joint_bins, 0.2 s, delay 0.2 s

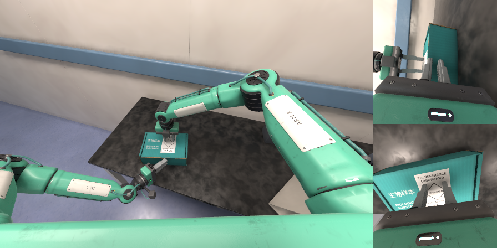R joints 89 0 -119 77 96 -61 81, 574 82 97, 0 0 -100, -8 -100 0, 35. L joints 55 48 -122 113 -73 -51 39, 451 103 70, 71 -68 -17, -13 11 -99, 13. Torso joints 741. Base. Head -1 49. Camera 133 0 729, 66 -2 -75, -3 -100 0

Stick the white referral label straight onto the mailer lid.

129 129 127 137 124 129 137 81 128 128 128 128 128 128 128 31 128 128 128 128 128 128
